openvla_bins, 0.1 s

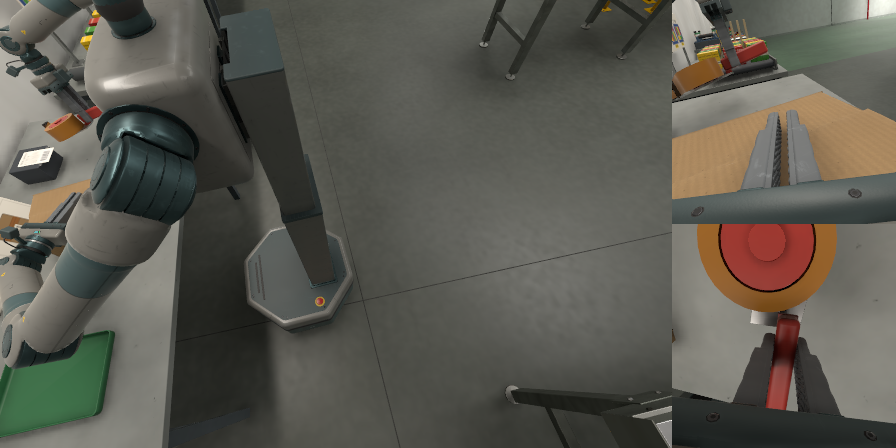R -933 -407 1061, 23 62 75, -13 -75 65, 22. L -823 -84 890, 6 -80 59, 100 2 -7, 8. Base. Camera 840, -5 -48 -88

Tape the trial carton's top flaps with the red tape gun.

128 137 111 123 139 129 1 128 128 128 128 128 128 18 128 128 128
